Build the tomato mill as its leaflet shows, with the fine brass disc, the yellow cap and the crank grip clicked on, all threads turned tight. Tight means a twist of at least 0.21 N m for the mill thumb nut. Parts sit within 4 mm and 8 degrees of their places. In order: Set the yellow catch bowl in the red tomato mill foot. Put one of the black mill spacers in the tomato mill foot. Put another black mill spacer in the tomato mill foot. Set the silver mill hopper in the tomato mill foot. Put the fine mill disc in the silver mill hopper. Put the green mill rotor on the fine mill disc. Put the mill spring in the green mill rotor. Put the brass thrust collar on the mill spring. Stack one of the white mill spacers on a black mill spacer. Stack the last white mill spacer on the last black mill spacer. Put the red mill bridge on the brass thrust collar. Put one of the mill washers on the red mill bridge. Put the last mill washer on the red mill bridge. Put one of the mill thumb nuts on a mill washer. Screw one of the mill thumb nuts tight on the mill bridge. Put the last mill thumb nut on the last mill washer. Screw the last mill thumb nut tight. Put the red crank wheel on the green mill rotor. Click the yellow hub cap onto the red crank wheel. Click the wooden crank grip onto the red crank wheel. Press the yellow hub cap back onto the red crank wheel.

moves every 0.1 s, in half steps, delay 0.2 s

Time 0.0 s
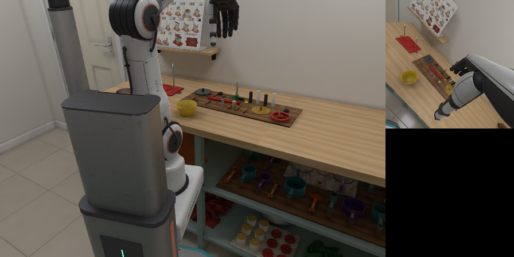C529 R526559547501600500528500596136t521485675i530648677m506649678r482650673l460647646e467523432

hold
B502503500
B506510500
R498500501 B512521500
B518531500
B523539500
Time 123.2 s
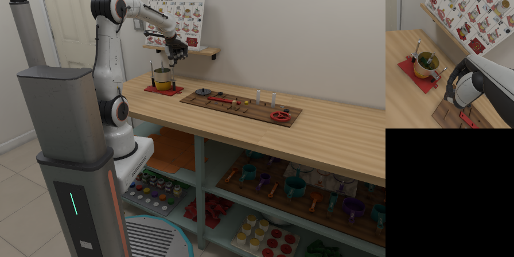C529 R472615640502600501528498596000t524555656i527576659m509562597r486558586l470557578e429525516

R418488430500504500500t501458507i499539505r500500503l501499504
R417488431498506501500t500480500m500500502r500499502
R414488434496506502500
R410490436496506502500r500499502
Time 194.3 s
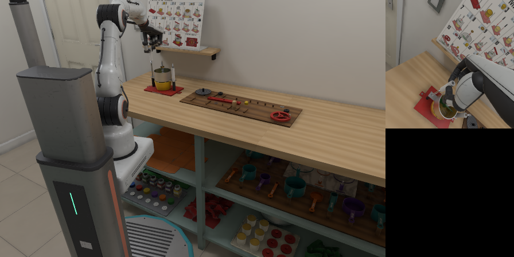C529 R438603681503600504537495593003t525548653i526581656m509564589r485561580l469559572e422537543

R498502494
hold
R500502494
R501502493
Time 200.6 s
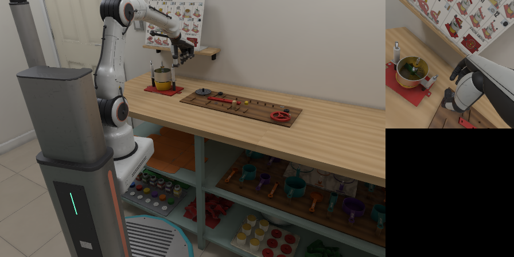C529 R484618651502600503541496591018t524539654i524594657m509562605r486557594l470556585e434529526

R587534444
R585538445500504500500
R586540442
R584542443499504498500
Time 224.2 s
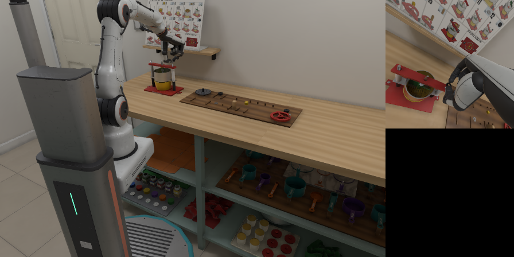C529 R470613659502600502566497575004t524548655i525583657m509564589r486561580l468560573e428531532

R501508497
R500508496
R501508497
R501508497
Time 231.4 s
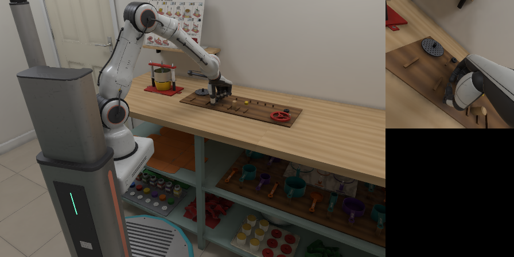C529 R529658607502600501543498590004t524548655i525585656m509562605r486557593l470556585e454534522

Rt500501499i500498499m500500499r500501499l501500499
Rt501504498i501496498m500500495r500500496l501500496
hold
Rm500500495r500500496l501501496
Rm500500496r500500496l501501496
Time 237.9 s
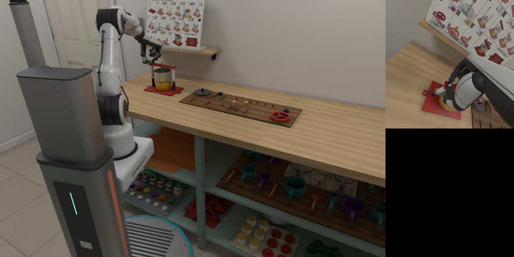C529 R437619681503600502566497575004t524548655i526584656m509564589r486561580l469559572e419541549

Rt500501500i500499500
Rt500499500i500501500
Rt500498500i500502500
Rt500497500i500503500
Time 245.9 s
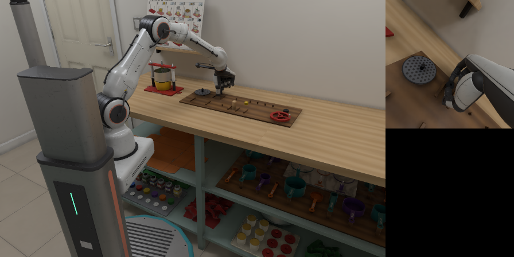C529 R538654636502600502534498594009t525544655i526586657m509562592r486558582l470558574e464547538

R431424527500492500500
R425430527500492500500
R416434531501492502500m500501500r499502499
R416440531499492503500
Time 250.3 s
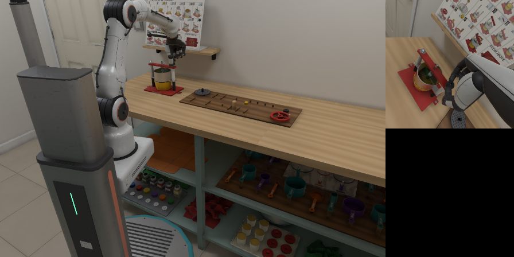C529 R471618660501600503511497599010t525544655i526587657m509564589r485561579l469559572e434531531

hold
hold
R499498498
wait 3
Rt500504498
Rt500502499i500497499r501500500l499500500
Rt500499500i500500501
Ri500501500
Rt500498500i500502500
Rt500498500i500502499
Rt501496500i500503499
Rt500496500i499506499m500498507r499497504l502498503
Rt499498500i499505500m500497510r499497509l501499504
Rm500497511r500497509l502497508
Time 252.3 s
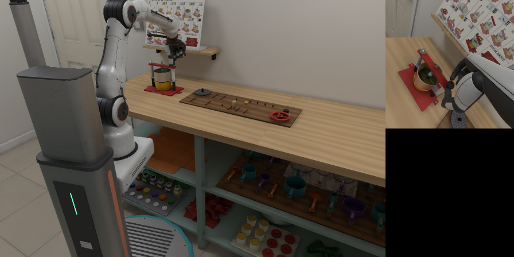C529 R471618660501600503511497599018t524539655i524594657m509561602r486557588l469556579e434532531

R477498497r500500503l500500502
R475498487499500498500r500500502l500501502
R485498469
R498500470
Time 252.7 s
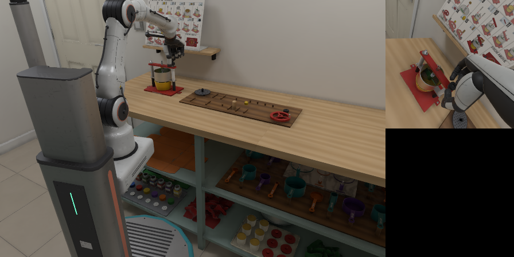C529 R467618659501600503511497599018t524539655i524594657m509561605r486557593l470554583e433531531

R511498491
R519500505
R526500504i500498499
R527498497
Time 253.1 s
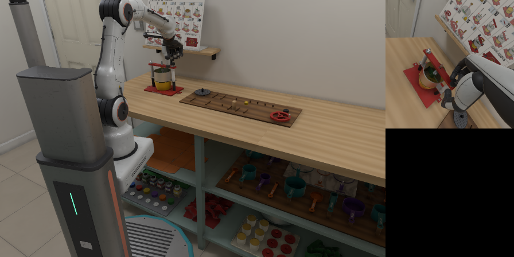C529 R467618656502600503511497599018t524539655i524596657m509561605r486557593l470555584e432529527

R527498491i500497499
R524498485i500495499
R520498481
R517500493i500493498
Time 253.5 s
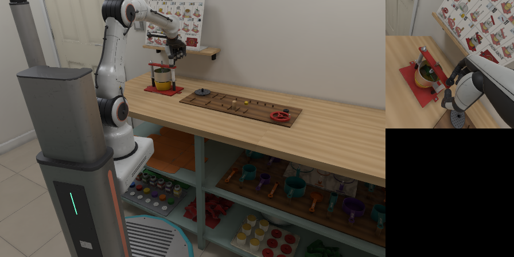C529 R472618656502600503510497599020t524539655i524598657m509561605r486557593l470555584e434530529

R514500518i501492498
R508500536
R502500540i500499500
R492498527i500502500
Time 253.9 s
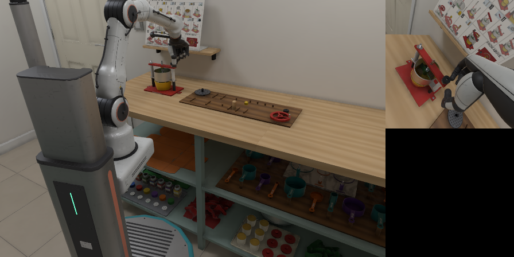C529 R475618658502600503511497599017t524539655i524592656m509561605r486557593l470555584e435531530

R486498504i500503501
R481496491
R476498490
R475498497t502502500
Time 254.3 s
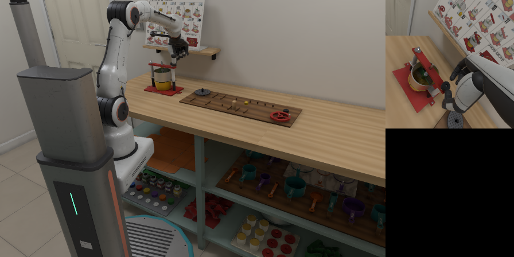C529 R474618662502600503511497599019t522537655i525594656m509561605r486557593l470555584e436533534

R474498505t503503499
R476498510
R480498515t503505499
R486498502t502505499
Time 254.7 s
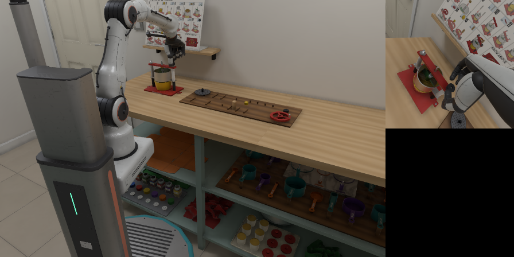C529 R469618662502600503511497599020t523536655i525594657m509561605r486557593l470555584e434532533

R488498477
R495496457t500502499
R501496450t499499500
R506498469t498498501
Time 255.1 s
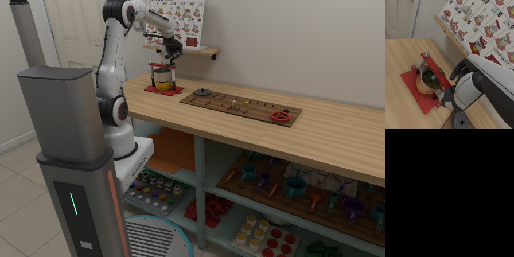C529 R466618661502600503511497599015t526541654i525594657m509561605r486557593l470555584e433532532

R513498495
R519500505t499499500
R525500503i499499499
R527498497
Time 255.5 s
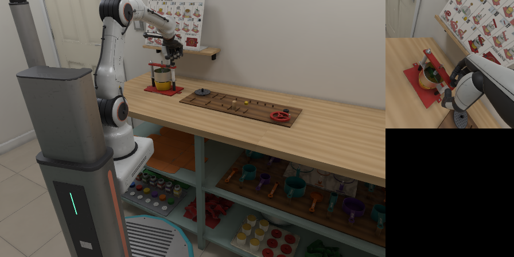C529 R467618656502600503511497599017t524540655i525595657m509561605r486557593l470555584e432530528

R527498491
R524498485i500496499
R520498481i500494498
R517500493
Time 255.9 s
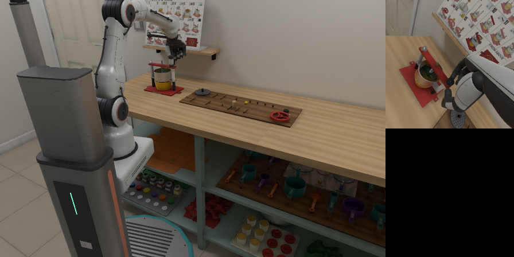C529 R472618656502600503510497599019t524539654i523599657m509561605r486557593l470555584e434530529

R514500518i501492498
R509500537i500494498
R501500543i500499500
R492498527i500502501
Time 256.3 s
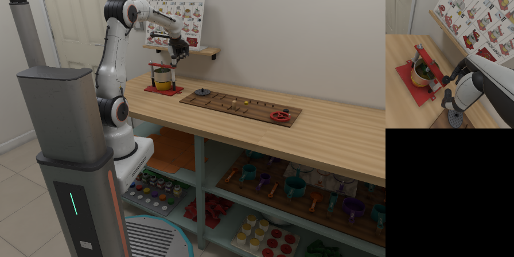C529 R475618658502600503511497599017t524539654i524592656m509561605r486557593l470555584e435531530

R486496502
R480496489
R476498490
R475498497t503502500
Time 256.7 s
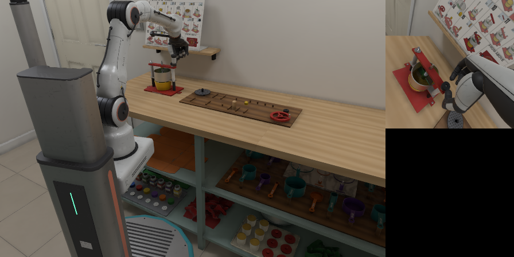C529 R474618662502600503511497599019t522537655i525594656m509561605r486557593l470555584e436533534

R474498505t503503500
R476498510t503504499
R482498514t503504499
R489498511t502505499
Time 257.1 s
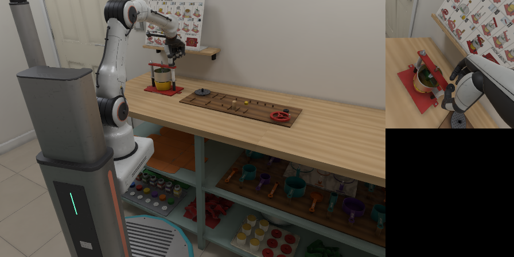C529 R469618662502600503511497599020t524536655i525594656m509561605r486557593l470555584e434532533

hold
R498498501t500504499
Rt499503499
hold
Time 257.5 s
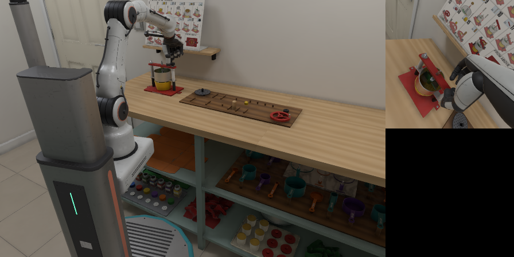C529 R467618664502600503511497599017t526539655i525594656m509561605r486557593l470555584e434533535

R499496487t498502499
R496496469
R497496456
R499498452t500498500
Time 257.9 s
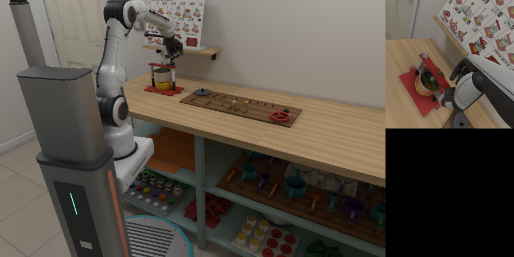C529 R466618663502600503511497599015t525541654i525594656m509561605r486557593l470555584e433533534

R506500469t500497501
R511500491
R519500503
R525500503
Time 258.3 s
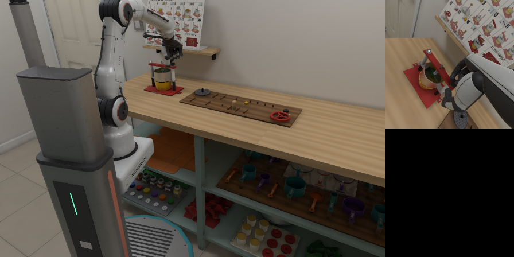C529 R466618656502600504511496599018t524540654i525596657m509561605r486557593l470555584e432529527

R527498497i499499500
R528498490i499498499
R524498485i499496499
R518500481i500494498
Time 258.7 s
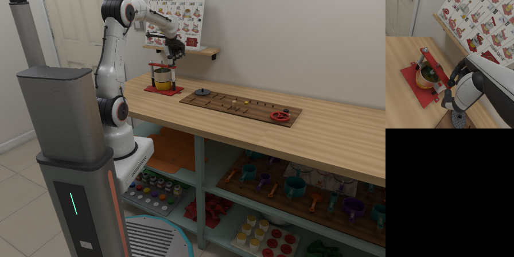C529 R470618657502600503510497599020t524539655i524598658m509561605r486557593l470555584e433530529

R515500494i501493498
R514500518i501492497
R511500537i501493498
R503500542i500499500
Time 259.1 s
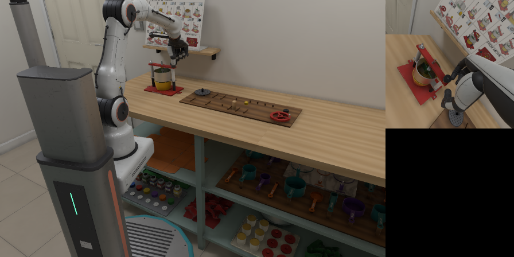C529 R474618656502600503511497599019t524538655i524595657m509561605r486557593l470555584e434530528

R492498527i500502501
R486498502
R481496491
R475498491t502502499
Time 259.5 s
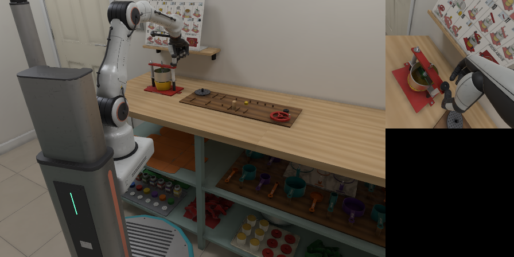C529 R475618663502600502511498599019t523537655i524593656m509561605r486557593l470555584e436534535

R473498498
R474498505t502503499
R478498509t503504499
R482498514
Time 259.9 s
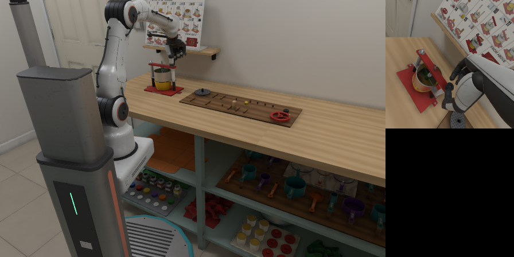C529 R470618662502600503511497599020t523537655i525594656m509561605r486557593l470555584e435532533

R486498502t502505499
R488498477
R493496457t500503500
R499496452t499499500
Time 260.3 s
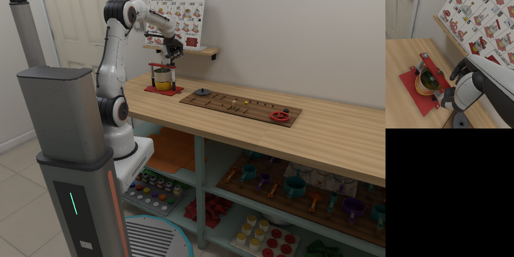C529 R466618663502600503511497599016t526540654i525594656m509561605r486557593l470555584e433533534

R508498468t498498500
R514498492
R519500505i499499500
R526498504i499500500
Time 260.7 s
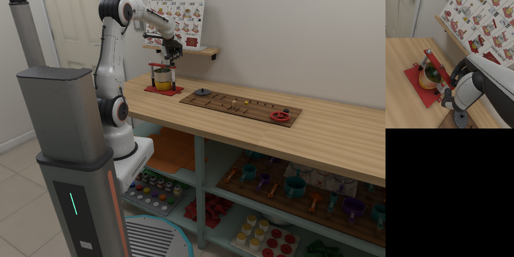C529 R466618656502600504511496599017t525540654i525595657m509561605r486557593l470555584e432529527

R530498498
R528500490
R522500486i500496499
R518498481i500495498
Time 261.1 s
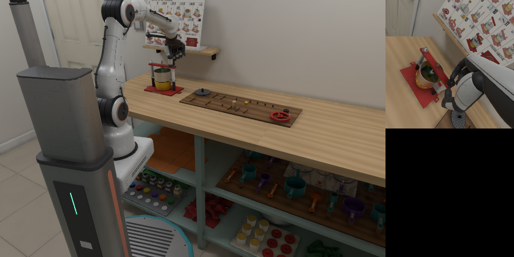C529 R471618657502600503510497599019t524539654i524598657m509561605r486557593l470555584e433530529

R517498493i500493498
R516500517i501492498
R509500537
R501500543i500499500
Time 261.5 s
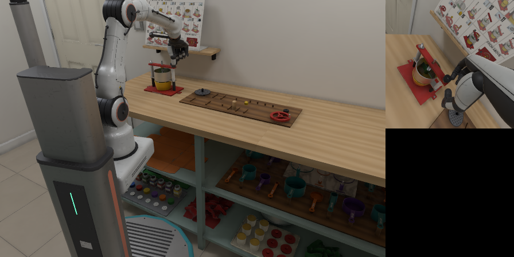C529 R475618656502600503511497599018t524539654i524595657m509561605r486557593l470555584e434530529

R492498527i500502500
R486498502
R481496491
R475498491t503502500
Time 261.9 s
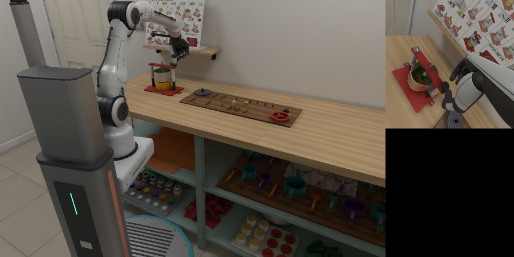C529 R475618663502600502511498599019t522537654i524593656m509561605r486557593l470555584e436534535

R473498498
R473498503
R478498509t503504500
R482498514
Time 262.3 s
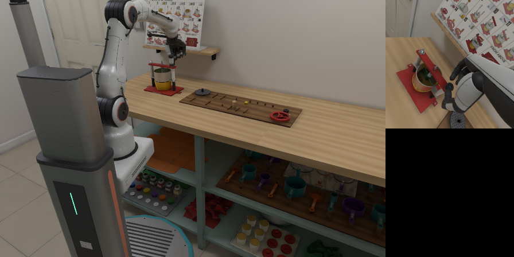C529 R470618662502600503511497599020t523536655i524594656m509561605r486557593l470555584e435532533

R486498502
R488498477t501504499
R493496457t500502499
R499496452t499499500
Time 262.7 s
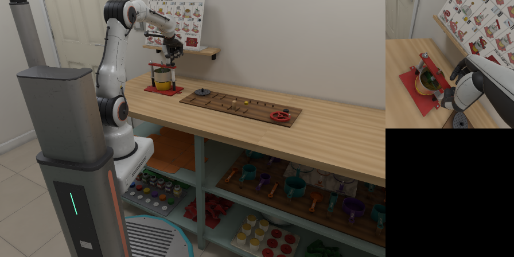C529 R466618663502600503511497599017t526540655i524594656m509561605r486557593l470555584e433533534

R508498468t498498500
R514500492
R521500504
R528498504i499499500
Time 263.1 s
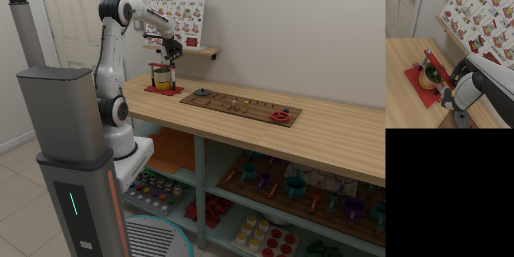C529 R466618656502600504511496599018t525539655i525595656m509561605r486557593l470555584e432529527

R529498496
R527500491
R522500486i500496499
R518498481i500494499
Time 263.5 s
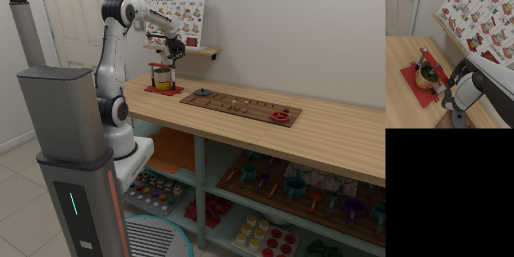C529 R470618657502600503510497599020t524539655i524598657m509561605r486557593l470555584e433530529

R512498482
Ri501492498
Ri501491497
Ri501491497
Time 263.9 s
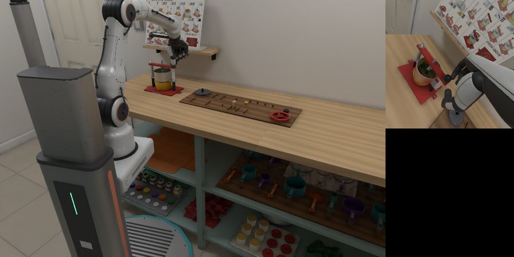C529 R474618654502600503511497599020t524539655i523598658m509561605r486557593l470555584e434530528

R496500495i501491497
Ri501491497
R499500503
R504500520i501491496
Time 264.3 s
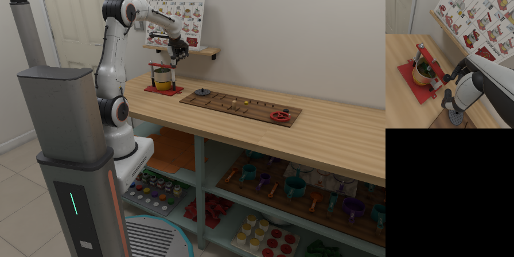C529 R474618654502600503511497599019t524539655i524597658m509561605r486557593l470555584e434530528

R506500534
R501498543
R494498533i499503501
R487498510i499505502
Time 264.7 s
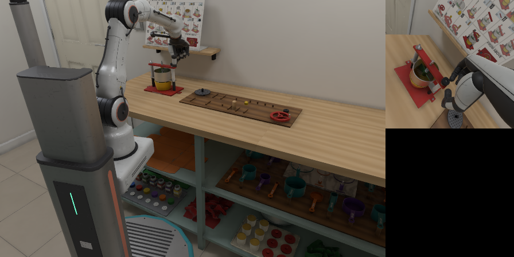C529 R475618660502600502511497599015t524539655i525588654m509561605r486557593l470555584e436532532

R482498493i499505502
R476500490i499503501
R472500496t504503500
R473498503
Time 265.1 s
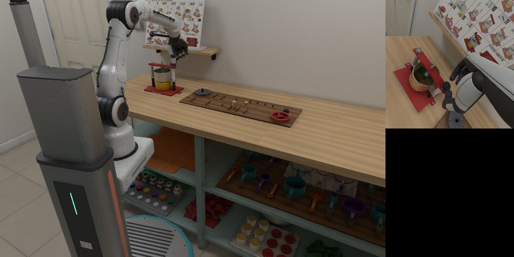C529 R473618662502600503511497599019t522537655i524593656m509561605r486557593l470555584e436533534

R477498507t504504499
R482498514
R485498506t502505498
R488498481t501504499
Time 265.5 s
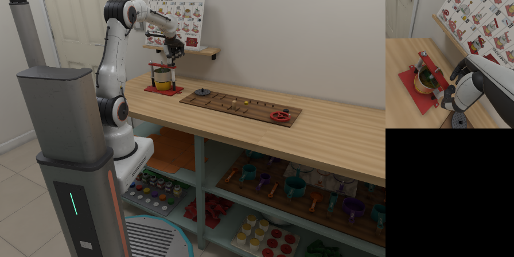C529 R468618663502600503511497599019t525537655i524594656m509561605r486557593l470555584e434532533

R492496460t500503499
R499496452t498499500
R507498465t498498500
R512498488t498497501
